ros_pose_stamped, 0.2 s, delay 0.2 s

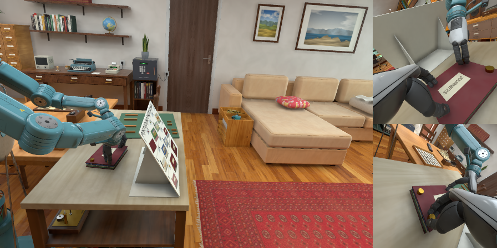R 494 -151 840, 0 -1 -100, 8 100 -1, 8, tips 15 34 124, 25 56 125, 7 59 125. L 552 -7 842, -21 -27 -94, -66 74 -6, 58, tips 18 -10 124, 21 -83 125, 5 -85 125. Base. Camera 293 -1109 1388, 49 79 -36, 86 -51 6
right_pose: {position: {x: 0.4938, y: -0.1509, z: 0.8398}, orientation: {x: 0.038, y: 0.999, z: -0.003, w: 0.001}}
right_gripper: {position: 0.0085}
right_thumb: {thumb_x: 0.0150, thumb_y: 0.0339, thumb_z: 0.1238}
right_index: {index_x: 0.0254, index_y: 0.0560, index_z: 0.1248}
right_middle: {middle_x: 0.0073, middle_y: 0.0588, middle_z: 0.1251}
left_pose: {position: {x: 0.5518, y: -0.0070, z: 0.8418}, orientation: {x: 0.346, y: -0.922, z: 0.091, w: 0.149}}
left_gripper: {position: 0.0585}
left_thumb: {thumb_x: 0.0183, thumb_y: -0.0105, thumb_z: 0.1241}
left_index: {index_x: 0.0212, index_y: -0.0834, index_z: 0.1255}
left_middle: {middle_x: 0.0051, middle_y: -0.0846, middle_z: 0.1252}
base: {forward: 0.0000, left: 0.0000, turn_left: 0.000}

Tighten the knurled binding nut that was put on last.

right_pose: {position: {x: 0.4935, y: -0.1507, z: 0.8388}, orientation: {x: 0.389, y: 0.921, z: -0.005, w: -0.001}}
right_gripper: {position: 0.0000}
right_thumb: {thumb_x: 0.0191, thumb_y: 0.0655, thumb_z: 0.1092}
right_index: {index_x: 0.0210, index_y: 0.0417, index_z: 0.1186}
right_middle: {middle_x: 0.0053, middle_y: 0.0421, middle_z: 0.1166}
left_pose: {position: {x: 0.5502, y: -0.0054, z: 0.8350}, orientation: {x: 0.346, y: -0.922, z: 0.088, w: 0.150}}
left_gripper: {position: 0.0586}
left_thumb: {thumb_x: 0.0153, thumb_y: -0.0100, thumb_z: 0.1241}
left_index: {index_x: 0.0211, index_y: -0.0836, index_z: 0.1255}
left_middle: {middle_x: 0.0045, middle_y: -0.0833, middle_z: 0.1249}
base: {forward: 0.0002, left: 0.0001, turn_left: 0.000}
